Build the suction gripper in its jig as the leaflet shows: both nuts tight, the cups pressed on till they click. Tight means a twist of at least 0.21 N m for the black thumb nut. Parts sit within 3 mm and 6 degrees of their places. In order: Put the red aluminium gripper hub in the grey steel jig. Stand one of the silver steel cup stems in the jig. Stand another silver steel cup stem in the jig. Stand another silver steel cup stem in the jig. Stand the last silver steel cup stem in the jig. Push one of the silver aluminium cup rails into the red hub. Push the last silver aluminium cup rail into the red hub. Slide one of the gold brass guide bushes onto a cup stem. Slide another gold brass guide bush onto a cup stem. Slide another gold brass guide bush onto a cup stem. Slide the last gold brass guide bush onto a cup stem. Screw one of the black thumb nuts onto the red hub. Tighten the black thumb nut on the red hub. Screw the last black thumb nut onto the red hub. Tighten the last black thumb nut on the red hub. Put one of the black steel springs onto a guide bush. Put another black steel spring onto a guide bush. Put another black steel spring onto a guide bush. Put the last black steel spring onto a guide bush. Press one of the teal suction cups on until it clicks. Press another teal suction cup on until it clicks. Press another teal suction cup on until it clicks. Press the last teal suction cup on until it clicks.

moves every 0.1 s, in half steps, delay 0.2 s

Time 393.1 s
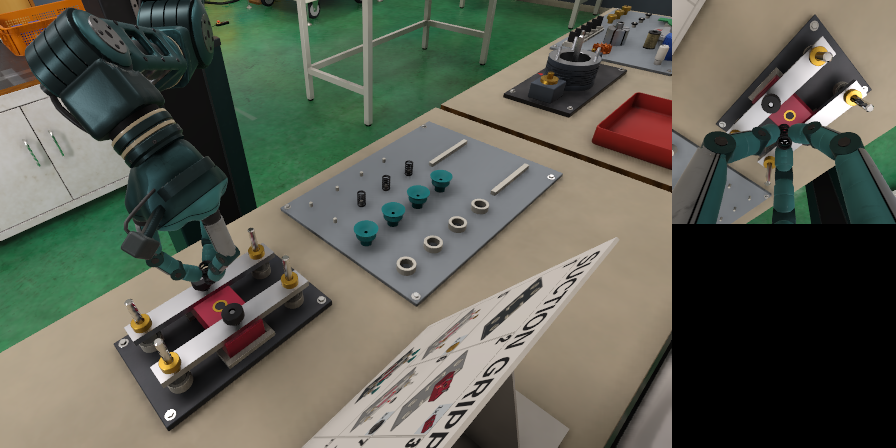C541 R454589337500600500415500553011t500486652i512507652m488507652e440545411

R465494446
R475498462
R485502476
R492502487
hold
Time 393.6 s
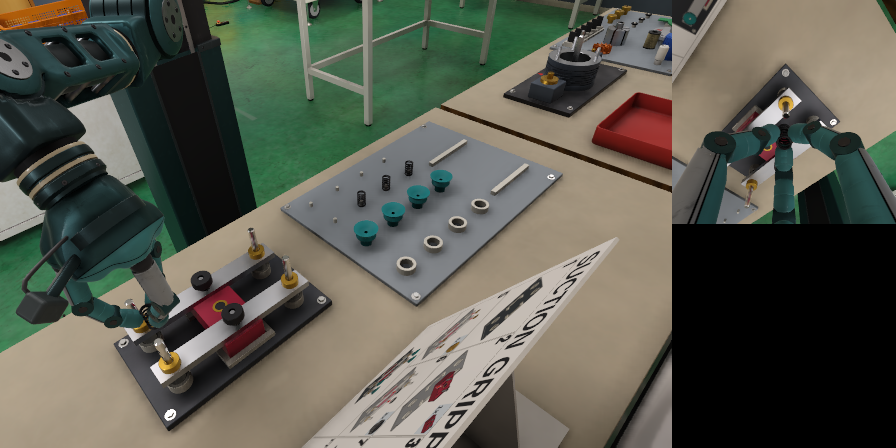C541 R445588324500600500415500553011t500486652i512507652m488507652e436536398

hold
hold
R502510501
R504520501
R504522501
R502516501t500509496i490493494m509494495
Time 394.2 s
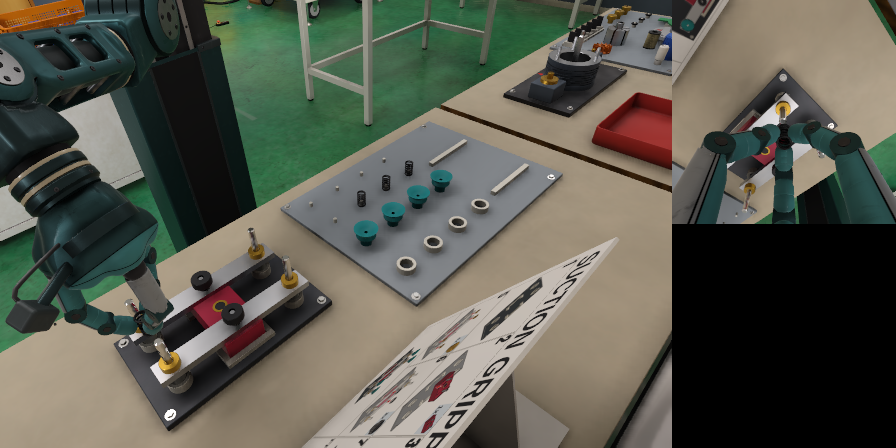C541 R445590323500600500415500553011t500486652i512507652m488507652e436536398

R501512498
R500514500
R500520500
R500526500
R500530500
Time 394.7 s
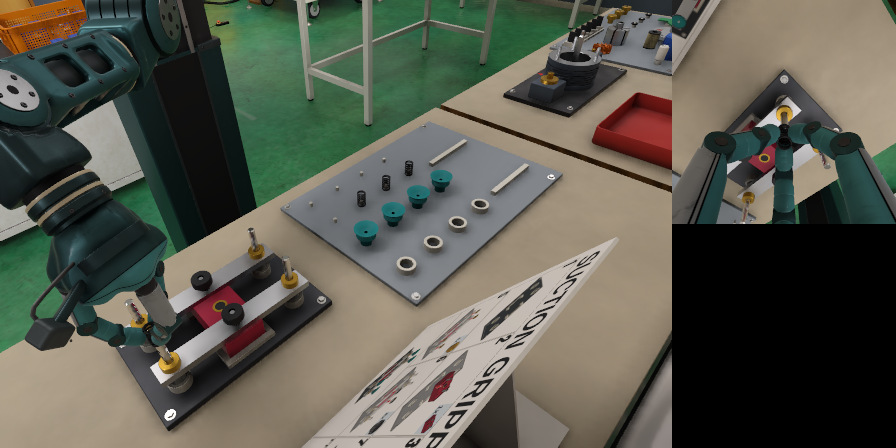C541 R445594323500600500415500553011t500487652i512507652m488507652e436536398

R500530500
R500526500
R500520500
hold
R499502502
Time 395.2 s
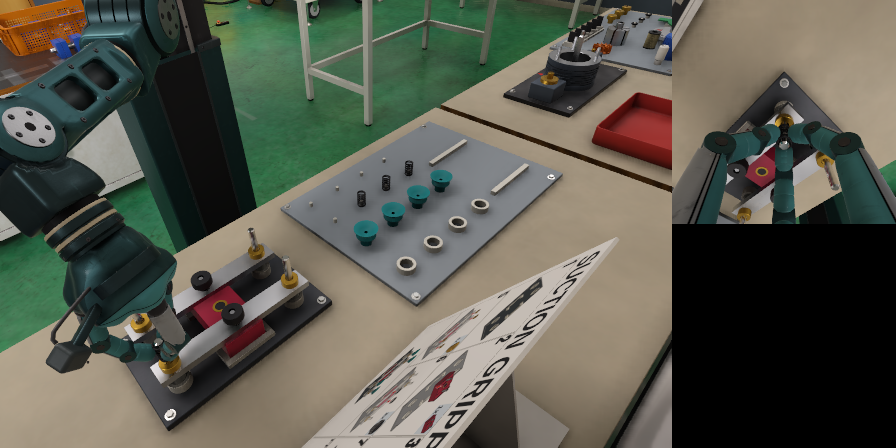C541 R445602323500600500415500553011t500487652i512507652m488507652e436536397

hold
hold
R500500500t500506497i492495496m507495497
Rt500502499i497498499m502498499
Rt500499500i501500500m499500500
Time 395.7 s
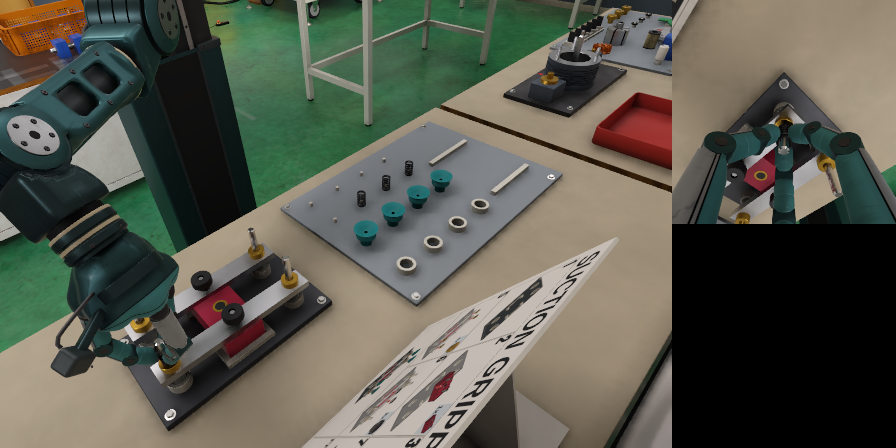C541 R445603323500600500415500553011t500487652i512507652m488507652e436536398

Rt500499500i501501500
Rt500498500i502501500m499501500
Rt500498500m498501500
Rt500495500i504502500m496502500
hold
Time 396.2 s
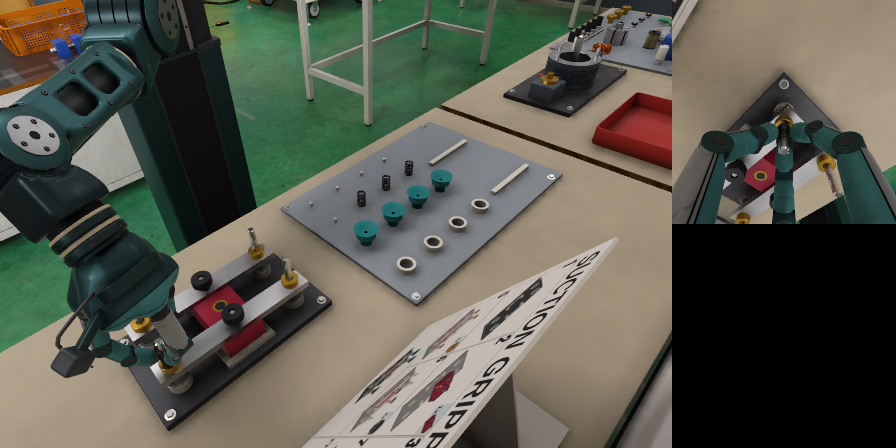C541 R445603323500600500415500553016t500484653i514508653m486508652e436536398

hold
hold
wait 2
R502490501
R502478501
R500458500
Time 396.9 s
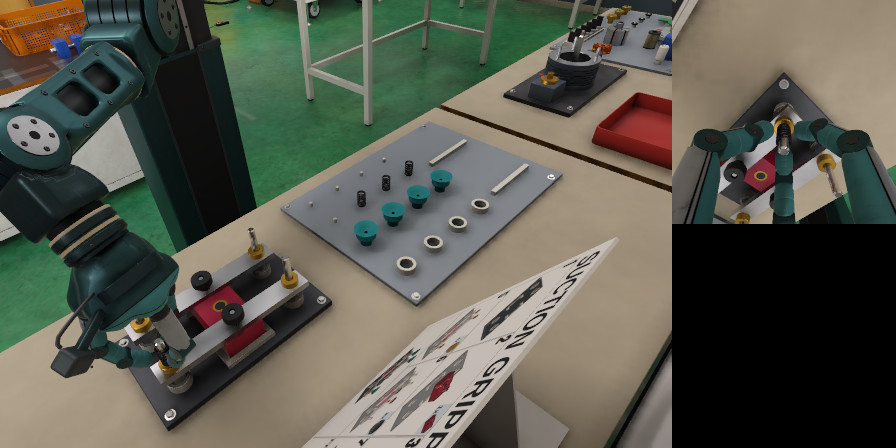C541 R445603323500600500415500553024t500479653i518510653m482510652e436536398

R504444506
R520444528
R541454556502496501500
R553474576502494501500
R559494585500494500500
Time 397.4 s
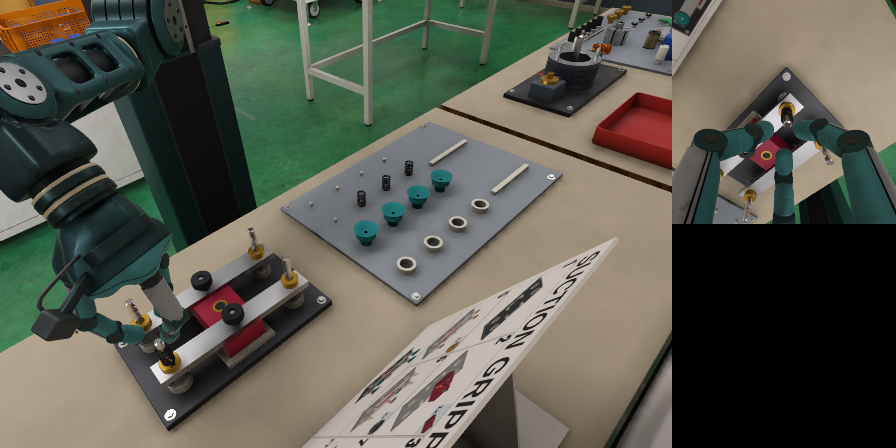C541 R448590327500600499415500552024t500479653i518510653m482510652e438541404

R560510585500494500500
R560518585502494501500
R559522585503494499500
R559524583503494499500
R559524583502492501500
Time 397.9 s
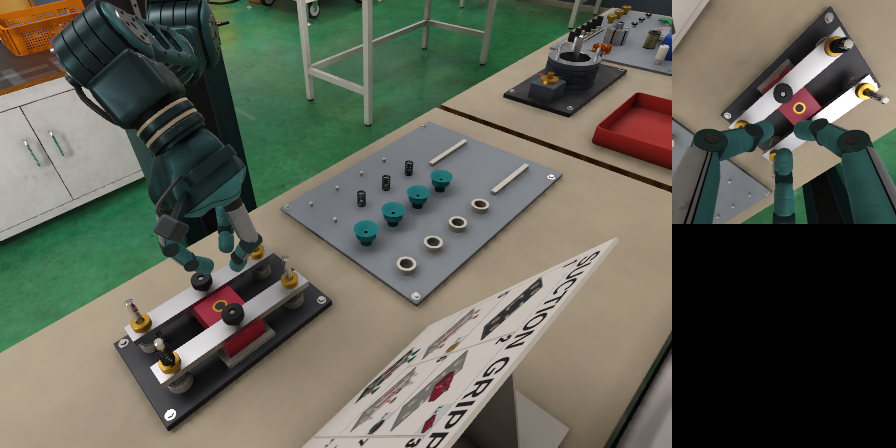C541 R465590350500600499412500547024t500479653i518510653m482510652e443551424

R559524583500492500500
R559524585501494498500
R557524582501494498500
R557524582501494498500
R557524582500494500500
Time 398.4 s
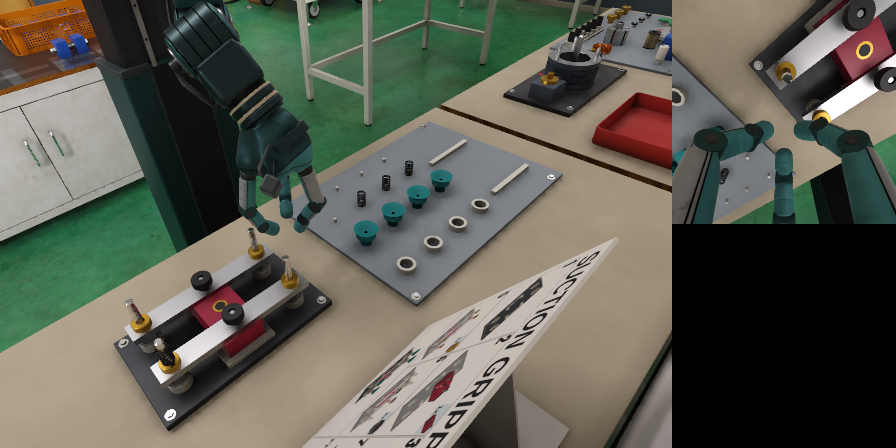C541 R481597373500600500409500541024t500479653i518510653m482510652e444555443

R557526582500494500500
R557526582501494498500
R553524576503494499500
R548522566501496498500
R539520553501496498500
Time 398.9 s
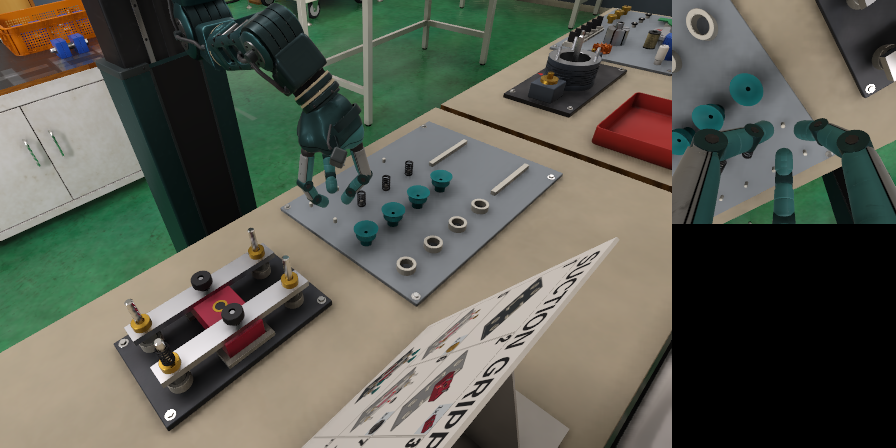C541 R497604396499600500407500536024t500479653i518510653m482510652e439555453

R529518541
R519514525501498498500
R510510514
R504504508
hold
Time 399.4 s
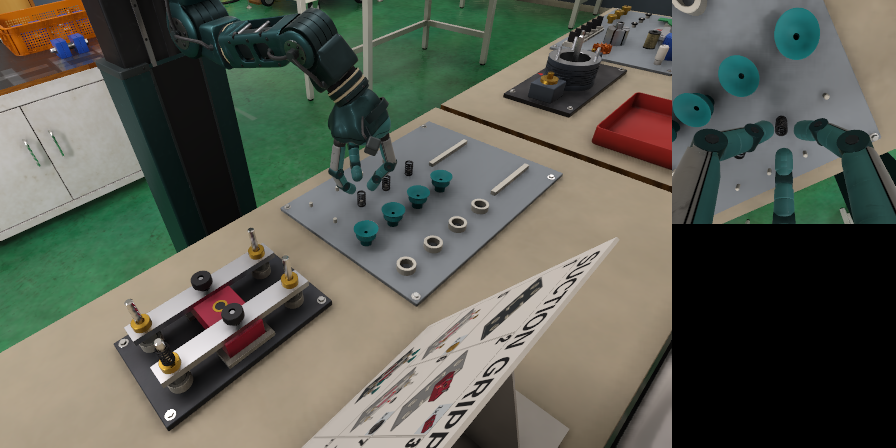C541 R505609408500600500406500533024t500479653i518510653m482510652e437555455

hold
hold
R498510499
R498518499
R498526499
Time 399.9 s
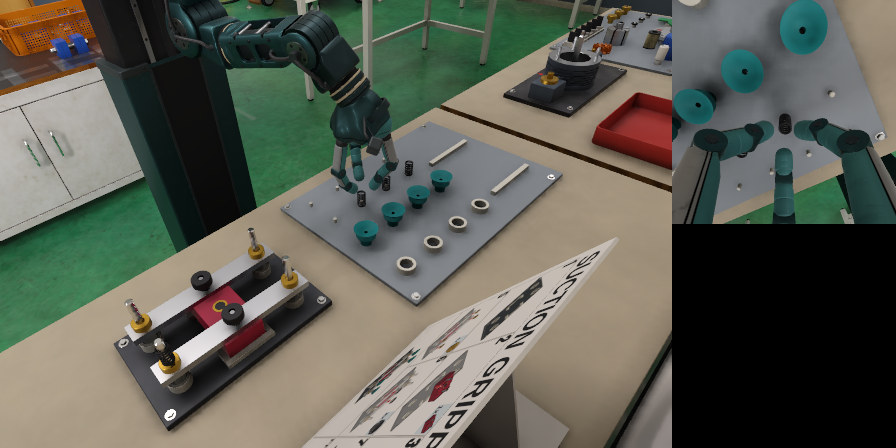C541 R505610408501600500406501533024t500479653i518510653m482510652e437555455

R500528500
R499522502
R499512502
R500506500
hold
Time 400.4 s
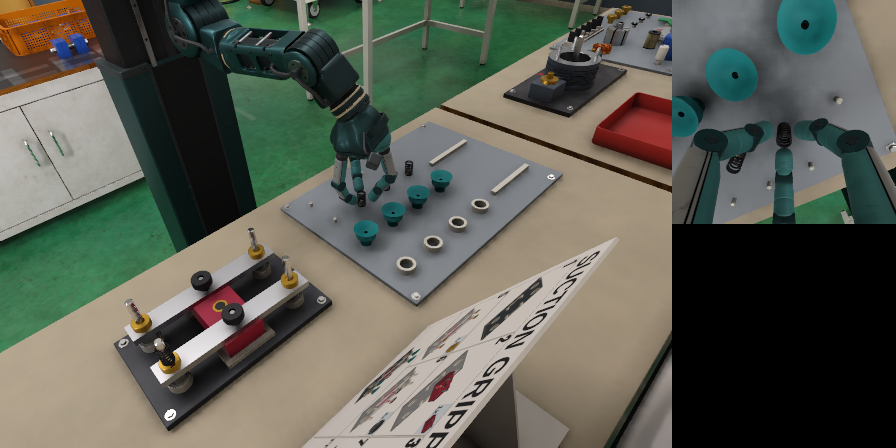C541 R505616408500600500406500533024t500479653i518510653m482510652e436555455

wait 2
Rt500505500i495497500m504498500
hold
Rt500505500i495497500m504497500
Rt500505500i496498500m505497500
Rt500503499i496498498m503498499
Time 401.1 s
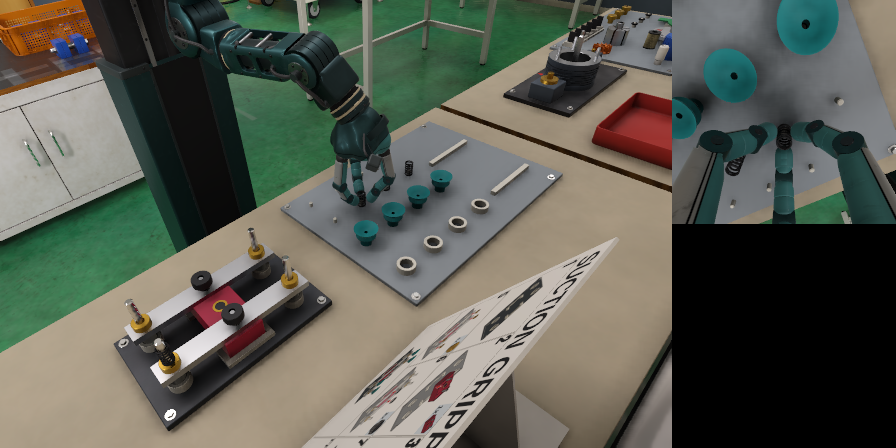C541 R505616408501600500406501533015t500484653i513508653m486508653e436555455

Rt500505497i492496495m507496496
Rt500508495i488493493m510494493
Ri489494494m510494494
R500494500
R500482500
